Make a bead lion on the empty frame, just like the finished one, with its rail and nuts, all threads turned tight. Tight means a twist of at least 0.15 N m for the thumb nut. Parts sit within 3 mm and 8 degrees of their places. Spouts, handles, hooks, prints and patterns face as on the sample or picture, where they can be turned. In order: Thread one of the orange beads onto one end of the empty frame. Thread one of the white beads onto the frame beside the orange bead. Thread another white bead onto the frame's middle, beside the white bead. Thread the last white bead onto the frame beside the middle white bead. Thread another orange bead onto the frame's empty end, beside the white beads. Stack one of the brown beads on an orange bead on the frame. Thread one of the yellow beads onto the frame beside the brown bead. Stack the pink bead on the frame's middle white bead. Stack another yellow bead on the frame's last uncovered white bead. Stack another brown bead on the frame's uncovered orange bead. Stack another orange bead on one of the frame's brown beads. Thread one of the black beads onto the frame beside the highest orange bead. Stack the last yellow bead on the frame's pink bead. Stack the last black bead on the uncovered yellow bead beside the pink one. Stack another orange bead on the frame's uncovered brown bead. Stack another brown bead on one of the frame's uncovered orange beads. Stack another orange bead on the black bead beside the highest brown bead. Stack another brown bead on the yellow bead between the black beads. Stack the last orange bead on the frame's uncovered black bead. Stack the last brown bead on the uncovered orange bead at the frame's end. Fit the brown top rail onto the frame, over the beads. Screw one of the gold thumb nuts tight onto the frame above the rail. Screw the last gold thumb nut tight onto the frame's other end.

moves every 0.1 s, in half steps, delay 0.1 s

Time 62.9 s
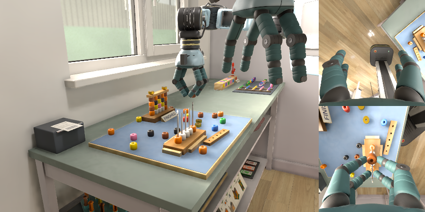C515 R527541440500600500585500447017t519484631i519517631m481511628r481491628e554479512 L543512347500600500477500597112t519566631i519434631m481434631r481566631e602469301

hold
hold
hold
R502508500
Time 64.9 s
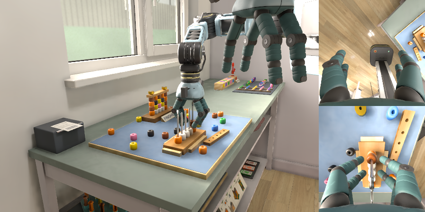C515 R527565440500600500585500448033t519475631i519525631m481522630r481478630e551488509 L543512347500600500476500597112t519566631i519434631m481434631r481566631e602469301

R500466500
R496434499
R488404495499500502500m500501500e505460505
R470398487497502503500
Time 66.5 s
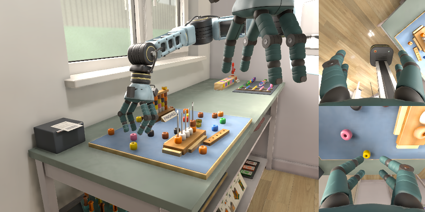C515 R482565421488597478585499448033t519475631i519525631m481525631r481475631e542494486 L542512347500600500477500597112t519566631i519434631m481434631r481566631e602469301

R480518493
R489510497
hold
hold
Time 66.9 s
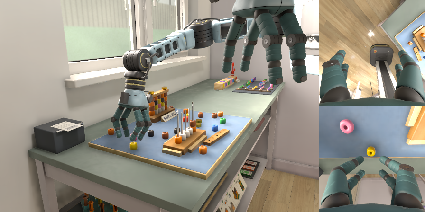C515 R479567420486596477585500447033t519475631i519525631m481525631r481475631e542496484 L543512347500600500476500597112t519566631i519434631m481434631r481566631e602469301

hold
hold
R502510501
R502522501
R502532500
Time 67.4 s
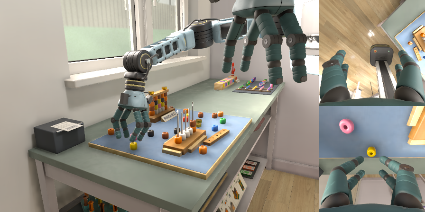C515 R479569420485596477585500447033t519475631i519525631m481525631r481475631e542496484 L543512347500600500476500597112t519566631i519434631m481434631r481566631e602469301

R502532500t500505500i500495500m500495500r500505500
R502526500
R502516501m500495500r500505500
R502508501t500505500i500495500m500495500r500505500
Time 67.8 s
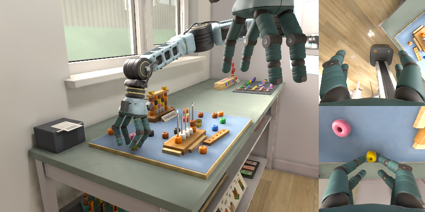C515 R479574420485596477585500447025t519479631i519521631m481521631r481479631e542499482 L543512347500600500476500597112t519566631i519434631m481434631r481566631e602469301

Rt500505500i500495500m500495500r500505500
Rt500501500i500498500m500498500r500502500
Rt500504499i500493498m500493498r500507498
Rt500504498i500492497m500493497r500507497
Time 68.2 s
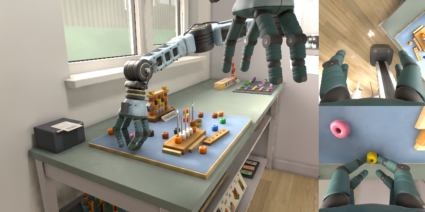C515 R479574420485596477585500447020t519482631i519518631m481517631r481483631e542499482 L543512347500600500477500597112t519566631i519434631m481434631r481566631e602469301

Rt500506498i500491497m500492497r500508497
R507486502
R514464505
R536440512m500499500r500501500e505462544
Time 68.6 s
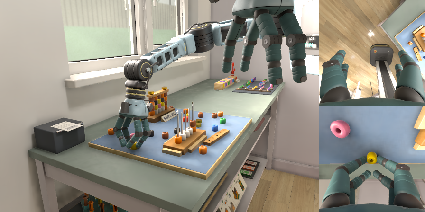C515 R480573420485596477585500447017t519483631i519517631m481509628r481491628e542498484 L542512347500600500476500597112t519566631i519434631m481434631r481566631e602469301

R565422521498498500500e511448569
R590416529
R605414534
R614420536
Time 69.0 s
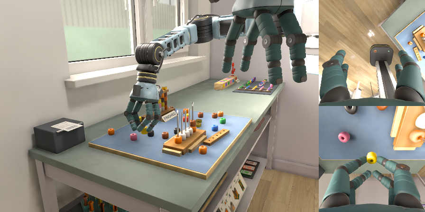C515 R490561424484596476585501447017t519483631i519517631m481509628r481491628e544491494 L543512347500600500477500597112t519566631i519434631m481434631r481566631e602469301

R619428538
R621440538
R616450537
R601460533
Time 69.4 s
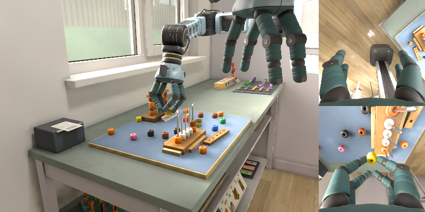C515 R509549430484596476585501447017t519483631i519517631m481509628r481491628e552485509 L543512347500600500476500597112t519566631i519434631m481434631r481566631e602469301

R580470525
R556480517
R535490510501500498500
R520494505
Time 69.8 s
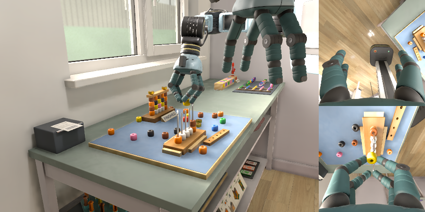C515 R523544434485596476585500447017t519483631i519517631m481509628r481491628e559484519 L543512347500600500476500597112t519566631i519434631m481434631r481566631e602468301

hold
hold
hold
R502508501
R502518501
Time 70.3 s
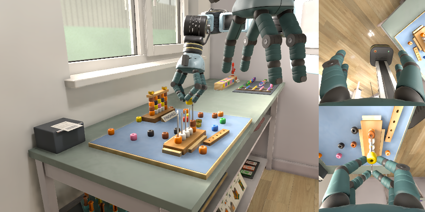C515 R524544435485596476585500447017t519483631i519517631m481509628r481491628e559484519 L543512347500600500477500597112t519566631i519434631m481434631r481566631e602468301

R502526501
R502530500
R502542500e495506495
R502554500
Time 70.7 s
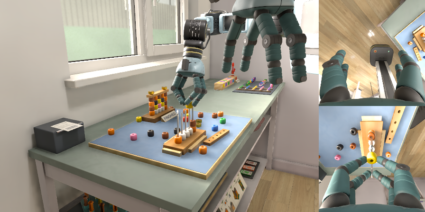C515 R524548435485596476585500447017t519483631i519517631m481509628r481491628e559485519 L543512347500600500476500597112t519566631i519434631m481434631r481566631e602469301

R502566501
R502570501t500504499i500494498
R502562501t500501500i500498500
R502546501t500499500i500501500m500501500r500499500
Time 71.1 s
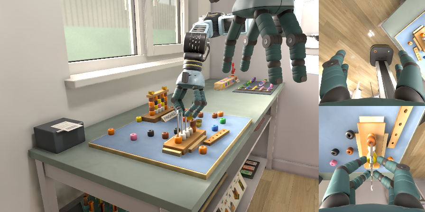C515 R524558435485596476585500447017t519483631i519517631m481509628r481491628e558487518 L543512347500600500476500597112t519566631i519434631m481434631r481566631e602469301

R502524501t500497500i500503500m500503500r500497500
Rt500495500i500505500m500506501r500494501
Rt500492500i500508500m500512502r500488502
R502500500t500495500i500505500m500512502r500488502
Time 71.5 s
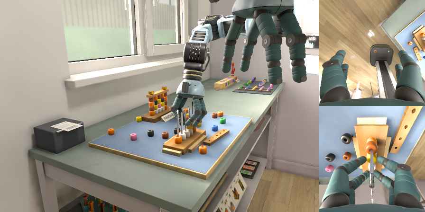C515 R524564435485596476585500447025t519479631i519521631m481512629r481488629e557490517 L543512347500600500477500597112t519566631i519434631m481434631r481566631e602469301

Rm500510502r500490502
Rm500506501r500494501
hold
R502494500m500502500
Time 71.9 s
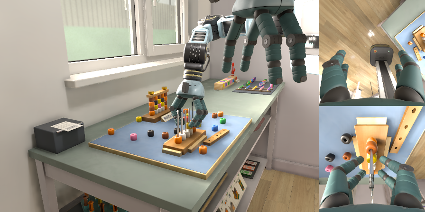C515 R524564435485596476585500447033t519475631i519525631m481523631r481477631e557490517 L543512347500600500476500597112t519566631i519434631m481434631r481566631e602469301

R502476500r500499500
R500452500
R496420501r500499500
R488398501502500500500e502466501
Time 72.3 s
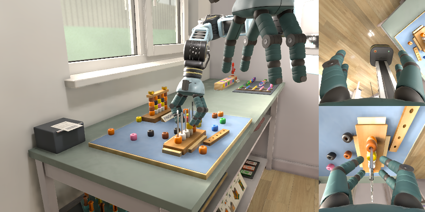C515 R524561435485596476585500447033t519475631i519525631m481525631r481476631e558489517 L543512347500600500476500597112t519566631i519434631m481434631r481566631e602469301

R467402502503500497500e494462491
R443426504505500497500
R419476506505500497500
R403522508507500496500
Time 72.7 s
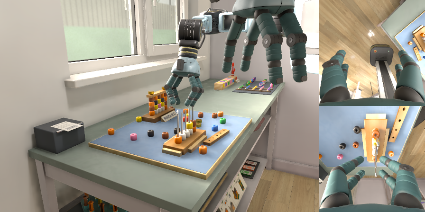C515 R519546435486597478585500447033t519475631i519525631m481525631r481475631e557483517 L543512347500600500476500597112t519566631i519434631m481434631r481566631e602468301

R397556509507500496500
R393570510507500496500
R393572510507500496500
R395572510508500498500
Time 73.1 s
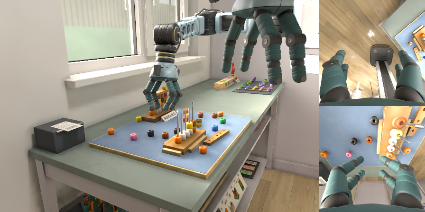C515 R499553437490598482585499447033t519475631i519525631m481525631r481475631e549486505 L542512347500600500477500597112t519566631i519434631m481434631r481566631e602468301

R403566508508500498500
R415560507508500500500
R435546506506500500500
R454534505
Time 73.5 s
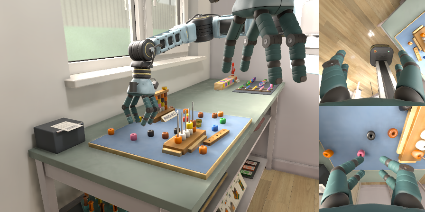C515 R484563438493599486585499448033t519475631i519525631m481525631r481475631e545491495 L542512347500600500477500597112t519566631i519434631m481434631r481566631e602468301

R470520503502502501500
R482514502
R492506502
hold
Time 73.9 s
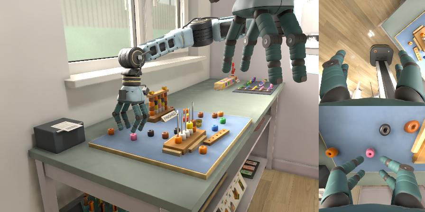C515 R477568438493599488585499447033t519475631i519525631m481525631r481475631e543494487 L543512347500600500477500597112t519566631i519434631m481434631r481566631e602468301

hold
hold
R502510501
R502522501
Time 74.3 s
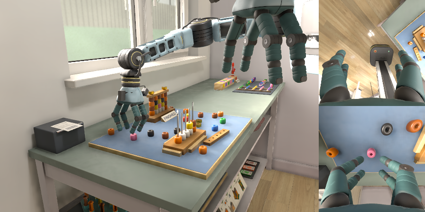C515 R477568438493599488585500447033t519475631i519525631m481525631r481475631e543495487 L543512347500600500476500597112t519566631i519434631m481434631r481566631e602468301

R502532500
R502532500t500504500i500495500m500496500r500505500
R502526500r500509500
R502518501t500504500i500495500m500496500r500504500
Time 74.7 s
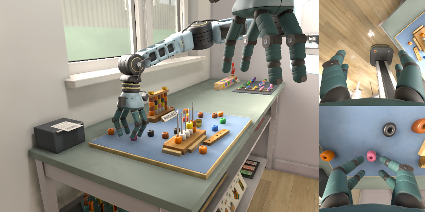C515 R477574438493599488585500447028t519478631i519522631m481522631r481479631e543497486 L543512347500600500476500597112t519566631i519434631m481434631r481566631e602468301

Rt500504500i500495500m500496500r500504500
Rt500504500i500495500m500496500r500503500
Rt500504500m500496500
Rt500500501i500499500m500500501r500500501
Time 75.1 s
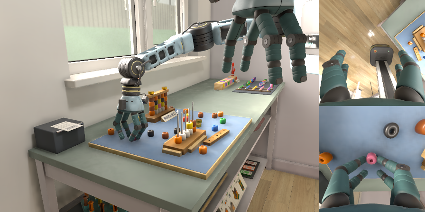C515 R477575438493599488585500447019t519482631i519517631m481518631r481483631e543498486 L543512347500600500477500597112t519566631i519434631m481434631r481566631e602468301

Rt500503499i500495498m500496499r500504499
Rt500504498i500492497m500494498r500507498
R506488500t500505498
R514468499t500506498i500491497m500494498r500506498
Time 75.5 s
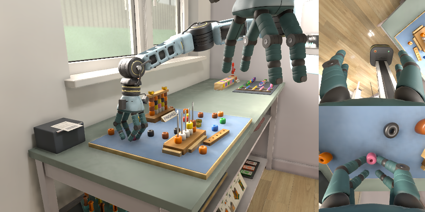C515 R477575438493599488585500447018t519482631i519516631m481514630r481487630e543498486 L543512347500600500476500597112t519566631i519434631m481434631r481566631e602468301

R535444493
R566430486e511450553
R594422481
R610422477
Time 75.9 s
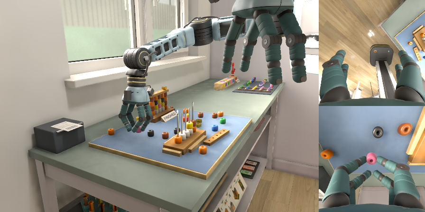C515 R486564436492599488585501447017t519483631i519516631m481510628r481491629e544490494 L543512347500600500477500597112t519566631i519434631m481434631r481566631e602468301

R615424475501498498500
R615426475
R612430476
R604434478
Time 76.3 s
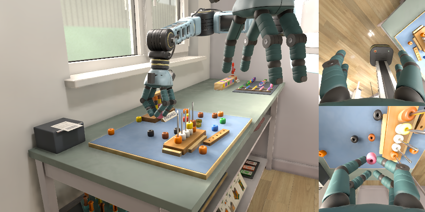C515 R505552432492599488585501447017t519483631i519516631m481510628r481491628e548483504 L543512347500600500476500597112t519566631i519434631m481434631r481566631e602468301

R590448482
R573466486
R553484489500500498500
R533494494
